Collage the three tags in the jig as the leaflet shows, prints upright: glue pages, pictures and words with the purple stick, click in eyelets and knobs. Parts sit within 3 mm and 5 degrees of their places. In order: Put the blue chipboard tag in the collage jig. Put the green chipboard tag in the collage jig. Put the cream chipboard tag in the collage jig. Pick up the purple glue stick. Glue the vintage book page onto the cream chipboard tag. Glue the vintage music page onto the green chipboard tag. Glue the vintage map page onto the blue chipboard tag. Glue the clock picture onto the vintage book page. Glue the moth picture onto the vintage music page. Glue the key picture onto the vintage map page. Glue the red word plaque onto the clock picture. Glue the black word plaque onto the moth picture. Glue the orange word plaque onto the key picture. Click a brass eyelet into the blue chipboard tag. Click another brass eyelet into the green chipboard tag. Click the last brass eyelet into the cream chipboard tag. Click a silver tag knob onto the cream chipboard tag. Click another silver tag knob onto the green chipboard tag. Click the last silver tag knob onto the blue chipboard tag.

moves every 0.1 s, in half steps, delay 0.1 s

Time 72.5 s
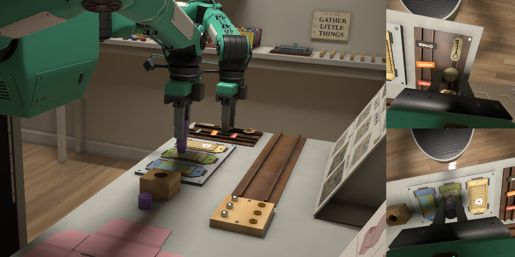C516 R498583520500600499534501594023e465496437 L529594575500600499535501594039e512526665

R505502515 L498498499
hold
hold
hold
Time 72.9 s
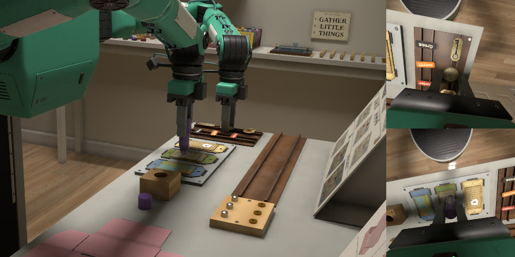C516 R499583522500600499534501594023e467495441 L529594574500600499535501594039e512526665

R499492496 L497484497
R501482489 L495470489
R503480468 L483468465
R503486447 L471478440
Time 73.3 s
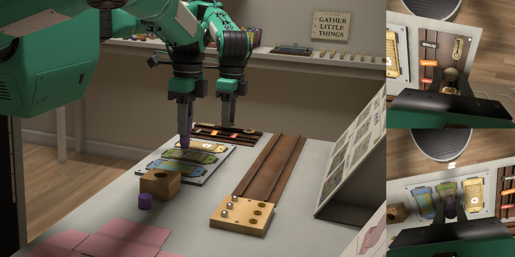C516 R500581519500600500534500594023e465495438 L528590571500600499535501594039e514524662

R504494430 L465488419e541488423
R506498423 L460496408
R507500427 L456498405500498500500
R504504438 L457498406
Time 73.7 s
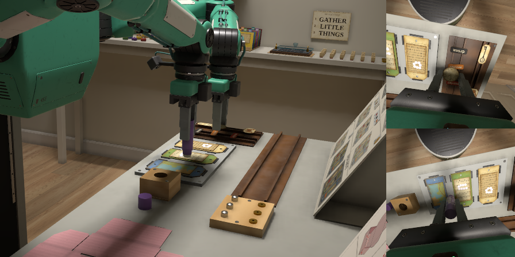C516 R502580505500600500534500594023e459496429 L521589555500600500535500594039e520522649

R503508453 L462502417
R501512468e487506485 L468508430e520502421
R500512485 L477512451
R498508499 L485512471
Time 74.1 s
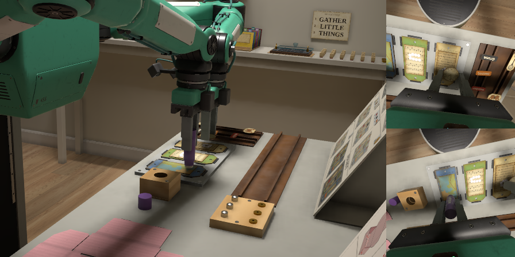C516 R503582496500600500534500594023e453497422 L514590537500600500534500594039e527523630

R483506507 L492510488
R469502514
R460504514
R462504514501500502500
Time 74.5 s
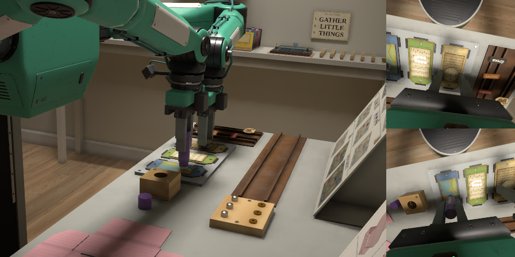C516 R499583497501600499534500594023e453497422 L512592535500600500534500594039e528524625

R473504508
hold
hold
hold
hold
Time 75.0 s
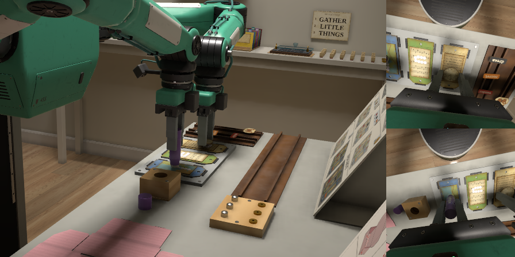C516 R495583498501600500534500594023e452497421 L512592535500600500534500594039e528524625

hold
L499498502
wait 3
R499488502 L500502500
R498470501500500500500 L501508498
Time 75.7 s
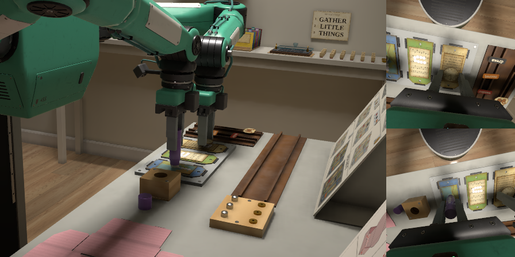C516 R495583498500600500534500594023e452497421 L512592535500600500534500594039e528524626

R495452489e479476492 L500508500
R488448474e465474481 L498506501
R480460448e447488464
R473478425e432504447 L498502501
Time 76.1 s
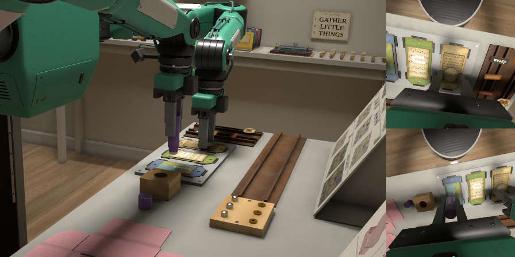C516 R493573492501600500534500594023e444492417 L513594535500600500534500594039e528525625

R469488411e422514442
R468490409e419518447 L498500499502500499510
R469492411e419520453 L498500501500500500508
R471492417e420520457
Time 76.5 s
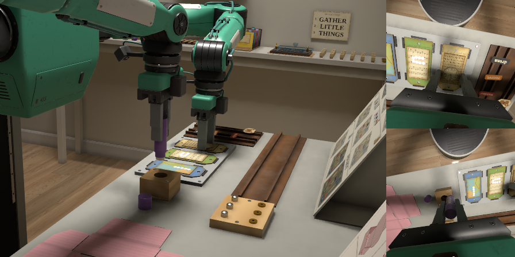C516 R488571475501600500534500594023e430495407 L513594535500600500534500594049e528525625

R474492428501500502500e432520468
R478494440e445516477
R484496455
R489496470
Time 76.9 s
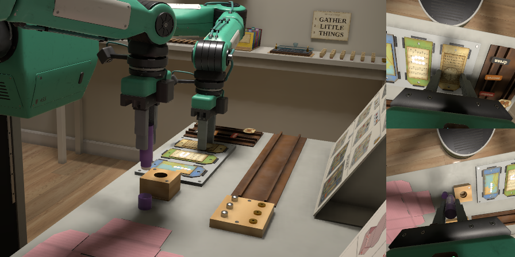C516 R483570459500600501534499594023e414499399 L513594535500600500534500594047e528525626

R494498487
R498498499
hold
hold
L498494501
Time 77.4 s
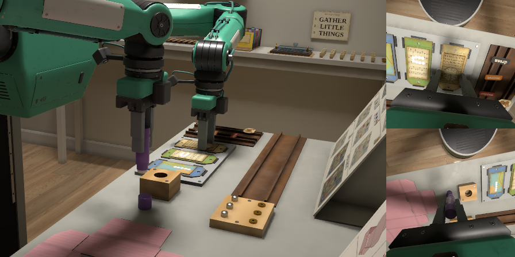C516 R482570456500600500534500594023e410500398 L513594535500600500534500594047e528525625

L498490501
L497492503
L497496503
hold
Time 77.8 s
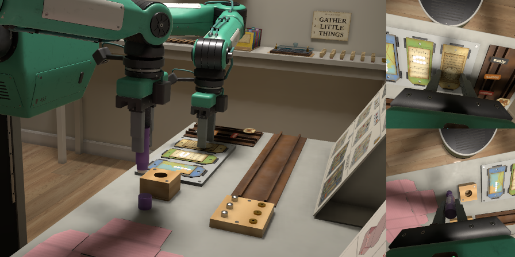C516 R482570456500600500534500594023e410500398 L512593535500600500534500594047e528525626

L499498502500500500470
hold
hold
hold
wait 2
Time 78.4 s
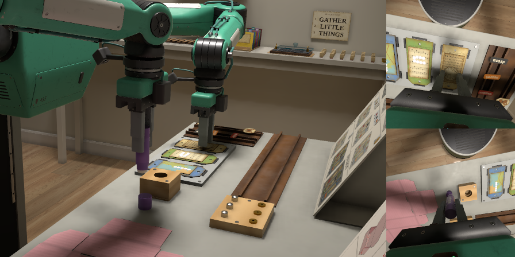C516 R482570456500600500534500594023e410500398 L512593535500600500534500594017e528525626

L498500501
hold
L498502501
L499506502
L499508502
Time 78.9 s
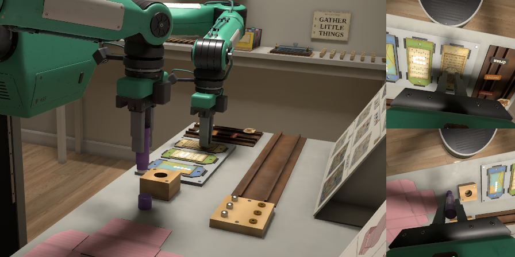C516 R482570456500600500534500594023e410500398 L512593535500600500534500594017e528525625

hold
L499504502
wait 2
L501488502
L504474505500500500538
L517470522
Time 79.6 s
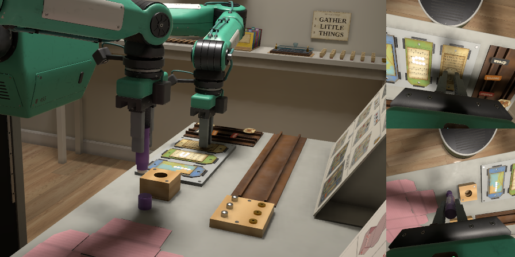C516 R482570456500600500534500594023e410500398 L512593535500600500534500594017e528525626

L531478539
L546486555
L558494566500502500500e482492564
L561498571
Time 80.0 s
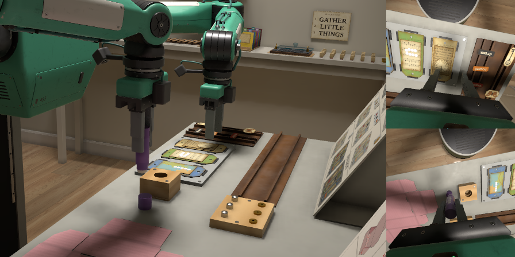C516 R482570456500600500534500594023e410500398 L521588544500600500535500594055e525523638

L561498571
L561498569
L558500566
L549500558
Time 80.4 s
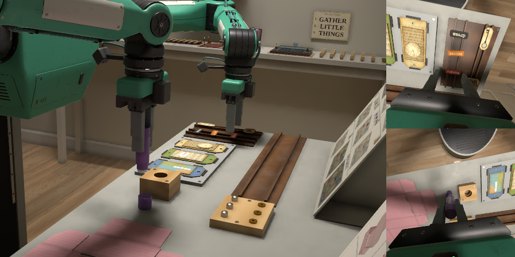C516 R482570456500600500534500594023e410500398 L534588560499600500535501594055e519523652

L542498548
L529498535e489498520
L518498524501502498500e493494512
L508498512
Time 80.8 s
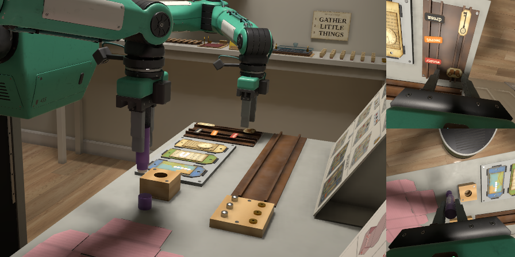C516 R482570456500600500534500594023e410500398 L542588569500600500535500593055e516523658

hold
hold
hold
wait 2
L500512500500498500500
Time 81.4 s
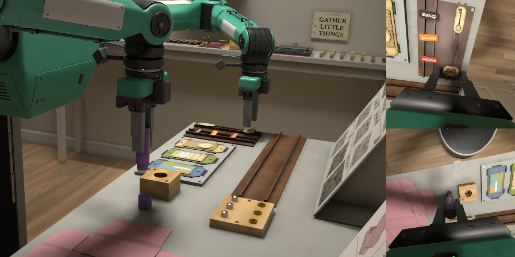C516 R482570456500600500534500594023e410500398 L543588570500600500536500593055e516523658

L500524500500496500500
L499526502500494500500
L499520502
L498510501500498500500
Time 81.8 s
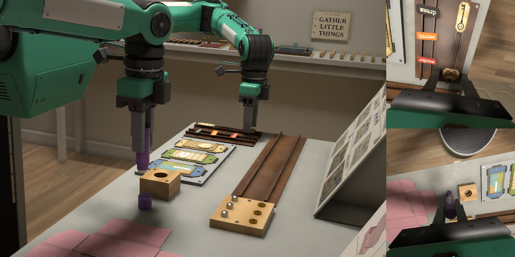C516 R482570456500600500534500594023e410500398 L543593570500600500533500594055e516525658

hold
hold
L498498501498500501480
hold
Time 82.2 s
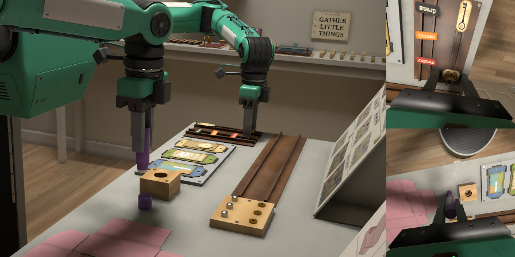C516 R482570456500600500534500594023e410500398 L543594570500600500533500594053e516526658

hold
hold
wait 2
L496484499
L491470492
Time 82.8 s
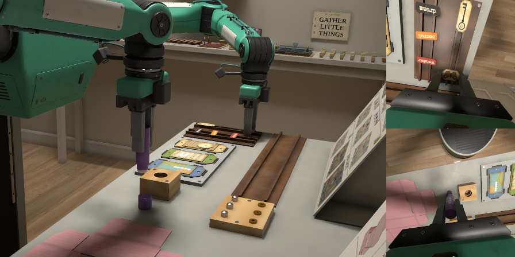C516 R482570456500600500534500594023e410500398 L543594570500600500533500594043e516526658

L475470472
L455478449e521488458
L439488431e527488444
L431496423
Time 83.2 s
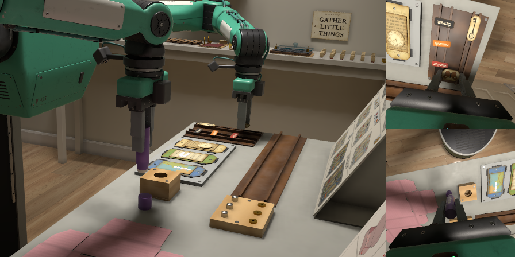C516 R482570456500600500534500594023e410500398 L537588562500600500533500595043e518523654

L428500420
L428498420
L427498418500502500500e526496413
L428498420
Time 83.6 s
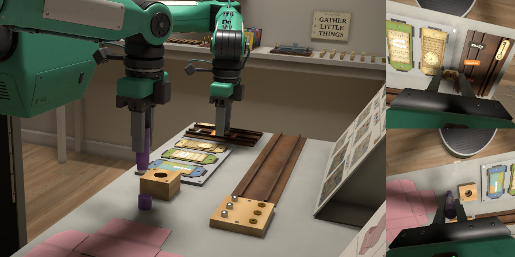C516 R482570456500600500534500594023e410500398 L520589542500600500533500594043e526523633

L428498420
L430500421
L437502431
L447506443e503502426
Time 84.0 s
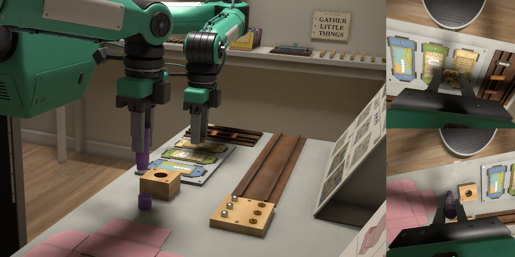C516 R482570456500600500534500594023e410500398 L505589524500600501533499594043e529523613

L463512459
L476514476
L489510491
hold
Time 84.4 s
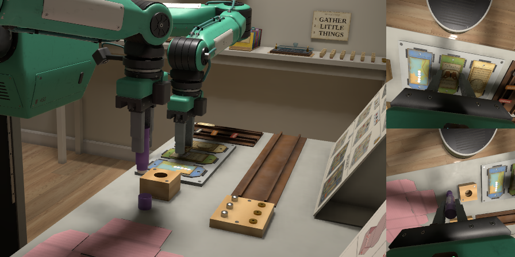C516 R482570456500600500534500594023e410500398 L499591518500600501533500594043e529524605

hold
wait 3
L499498504
hold
hold
